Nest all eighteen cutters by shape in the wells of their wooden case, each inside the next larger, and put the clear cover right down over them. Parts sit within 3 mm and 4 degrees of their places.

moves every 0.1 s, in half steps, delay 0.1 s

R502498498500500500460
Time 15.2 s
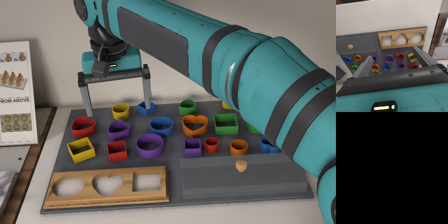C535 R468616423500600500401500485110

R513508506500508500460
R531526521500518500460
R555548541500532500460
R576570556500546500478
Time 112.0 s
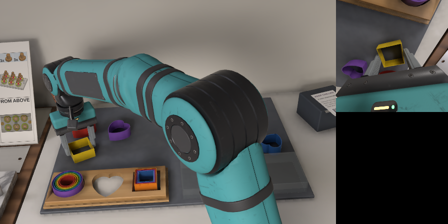C535 R429676466500600500411500454059

hold
R501490498
R501458498
R507424495500496500500
R532416476500480500500
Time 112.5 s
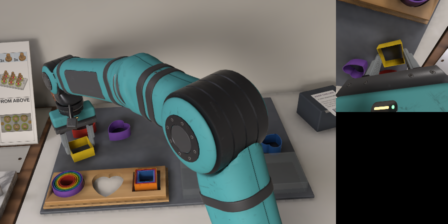C535 R429672466500600500411500454059

R562432453500460500500
R596458429500438500500
R619478411500422500500
R633490402500412500500
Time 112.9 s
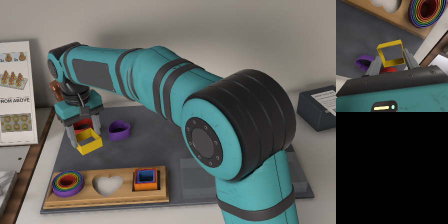C535 R440663457500600500427500432059

R639496397500406500500
R642498395500406500500
R639500395499406498500
R628506403499414498500
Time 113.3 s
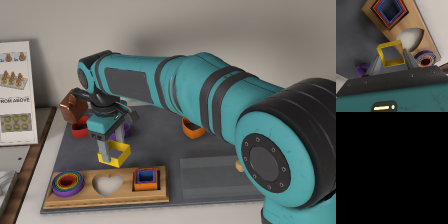C535 R461663442500600501468500405059

R611514416499424498500
R578514441498448498500
hold
hold
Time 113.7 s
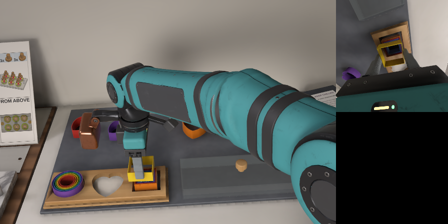C535 R476665431500600500501500400059

R506500496500496500500
hold
hold
hold
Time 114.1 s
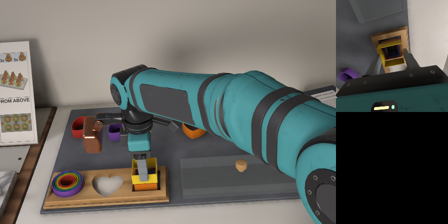C535 R476666431500600500503500400059

hold
R502500498
R502504500
R502506500
R502506500
R502504498
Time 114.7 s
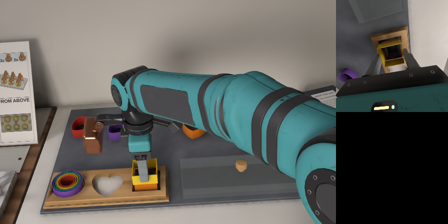C535 R476667431500600500503500400059

R502504498
R500504498
R500506498
R500508498
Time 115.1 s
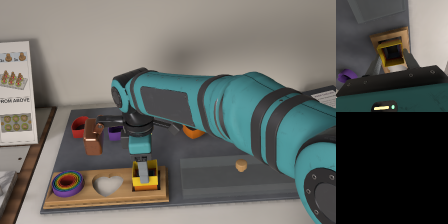C535 R476668431500600500503500400059

R502510498
R502512500500502500500
R502512500
R502514500
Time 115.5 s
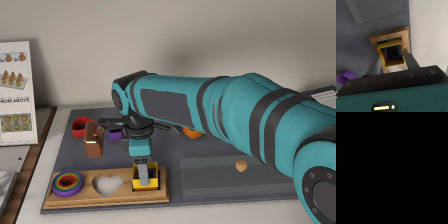C535 R476670431500600500502500400059

R502514498
R502514498
R502514498
R502514498
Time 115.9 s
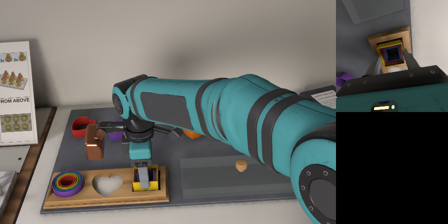C535 R476672431500600500502500400059

R502510498
hold
hold
R502498498500500500516
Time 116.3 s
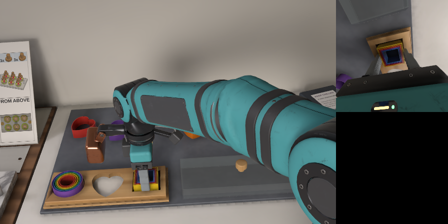C535 R476674431500600500502500400059

hold
hold
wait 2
R500482500
R502462500
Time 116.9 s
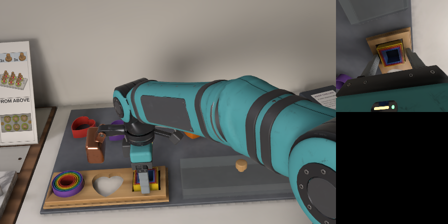C535 R476674431500600500502500400075

R518454516
R543460539
R571476570
R592488594
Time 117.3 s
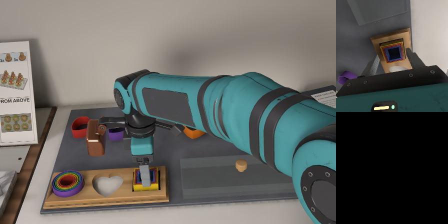C535 R480668434500600500502500400075

R608494606
R614496612
R618498614502502500500
R618498614
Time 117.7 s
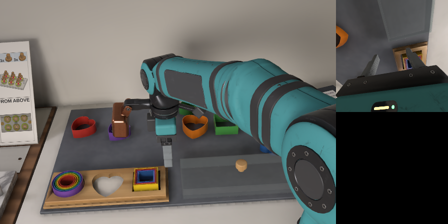C535 R495667450500600499502499400075

R618498616
R616498618
R617498617
R617500615
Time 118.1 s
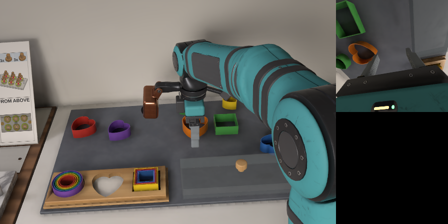C535 R513667468499600500501500400075

R611506609
R599516597500502498500
R573518573
R544514542
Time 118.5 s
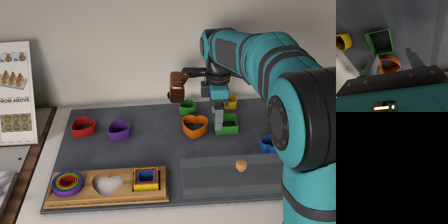C535 R529668485499600500501500400075

hold
R506500504
hold
hold
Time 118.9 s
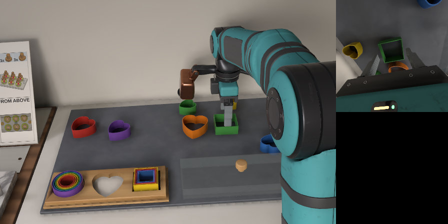C535 R533670488500600500500500400075

hold
hold
R498498498
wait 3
R500512496
R500524496500502500500
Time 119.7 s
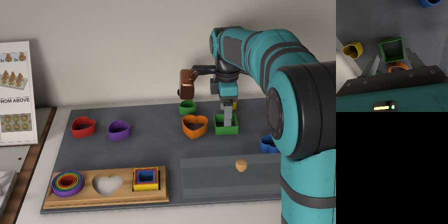C535 R533670488500600500500500400075

R500532496
R500530496
R500520496
hold
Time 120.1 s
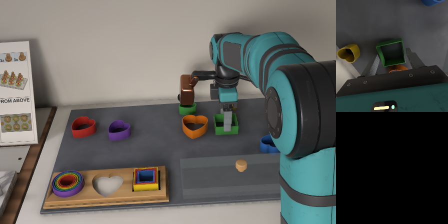C535 R533675488500600499499499400075

hold
hold
hold
R500498500502500500480
hold
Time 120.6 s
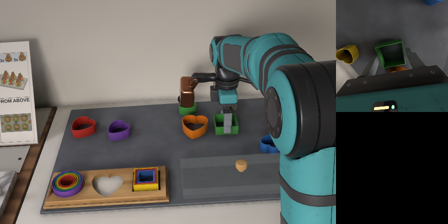C535 R533676488500600500499500400073

hold
hold
R500476498
R500440498
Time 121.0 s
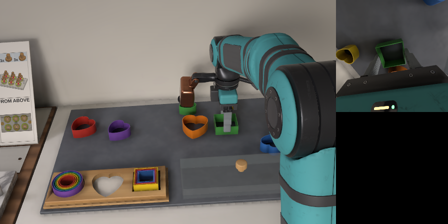C535 R533675488500600500499500400064

R486418484
R464422460
R436448432
R411470409
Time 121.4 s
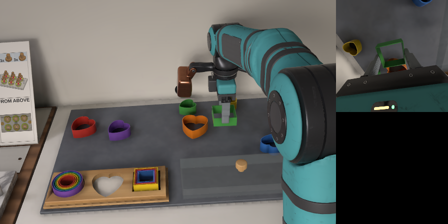C535 R529665484500600501499501400064

R397488395498498500500
R389494387
R388498382
R386498382500498502500
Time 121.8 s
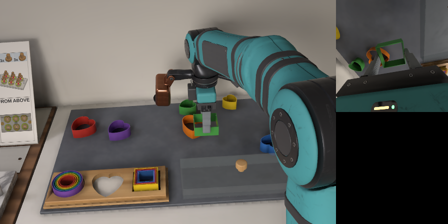C535 R512663468501600500500500400064

R386496382500498502500
R387496381
R387498381
R387498381500498502500
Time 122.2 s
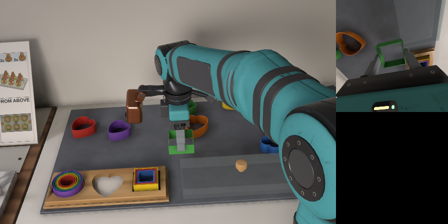C535 R495663450501600501501501400064

R391504387
R401512397
R425516419498498502500
R453512449
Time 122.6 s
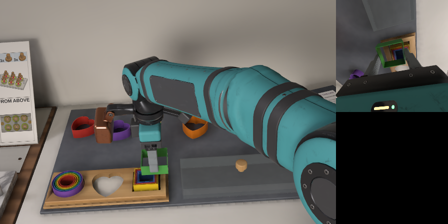C535 R479665434501600501502501400064

hold
hold
hold
hold
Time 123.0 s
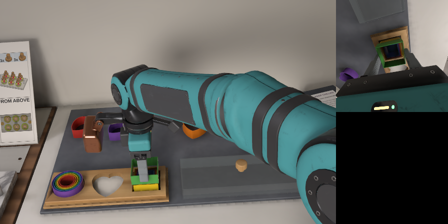C535 R476666431500600500502500400064

hold
R502500498
R502502498
R500504498
R500506498
R500506498
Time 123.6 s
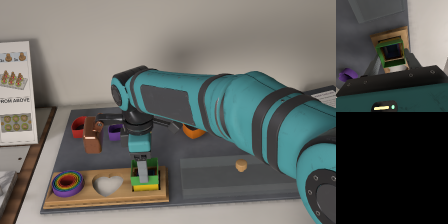C535 R476666431500600500502500400064

R502506500
R502498498
hold
hold
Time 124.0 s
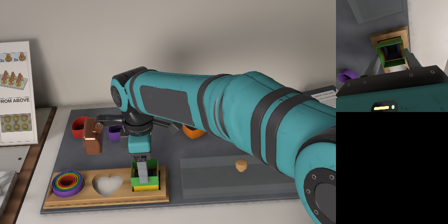C535 R476667431500600500502500400064

hold
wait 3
R500496500
R500494500
hold
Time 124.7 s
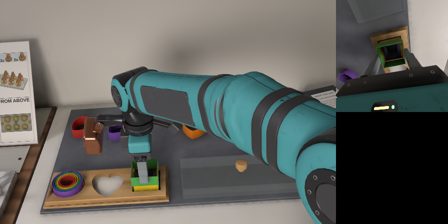C535 R476667431500600500502500400064

hold
R502498498
R502500498
R502502498
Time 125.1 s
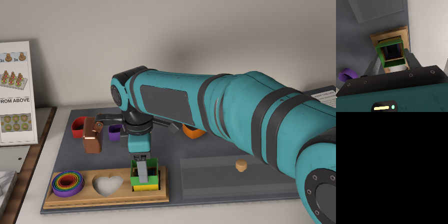C535 R476666431500600500502500400064

R502504498
R502504498
R502506500
R502498498
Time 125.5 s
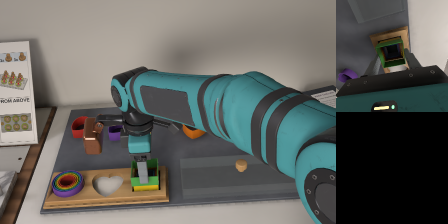C535 R476667431500600500502500400064

hold
R500498498
hold
hold
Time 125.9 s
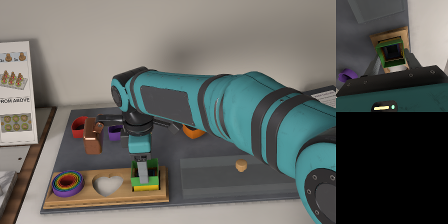C535 R476667431500600500502500400064

hold
R500478500
R502460500
R502458498
